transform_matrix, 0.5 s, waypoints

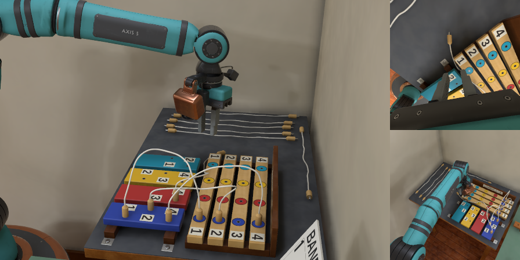R 635 -341 115, -5 -3 -100, 43 -90 0, 27. Base. Camera 45 -1278 642, 46 78 -43, 86 -51 0
matrix: 0.901 0.430 -0.051 0.635 0.429 -0.903 -0.028 -0.341 -0.059 0.004 -0.998 0.115; gripper: 0.027
base: 0.000 0.000 0.000

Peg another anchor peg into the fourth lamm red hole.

matrix: 0.980 0.133 0.147 0.673 0.132 -0.991 0.016 -0.314 0.148 0.003 -0.989 0.088
